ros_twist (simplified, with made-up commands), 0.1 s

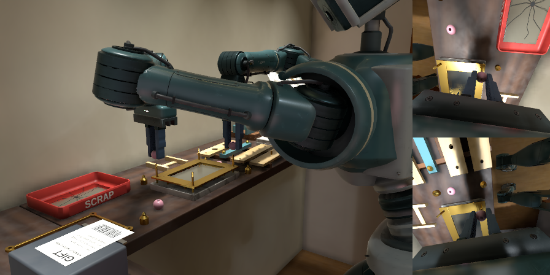R 352 15 944, 0 0 -100, -100 -10 0, 22. L 459 192 944, 1 0 -100, 99 -10 1, 20. Base. Camera -194 821 1191, 60 -76 -23, -79 -62 -2

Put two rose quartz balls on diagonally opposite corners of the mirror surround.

right_twist: {linear: {x: 0.001, y: 0.000, z: -0.053}, angular: {x: 0.00, y: 0.00, z: 0.00}}
right_gripper: {position: 0.000}
left_twist: {linear: {x: 0.000, y: -0.002, z: -0.047}, angular: {x: 0.00, y: 0.00, z: 0.00}}
left_gripper: {position: 0.000}
cmd_vel: {linear: {x: 0.000, y: 0.000}, angular: {z: 0.00}}
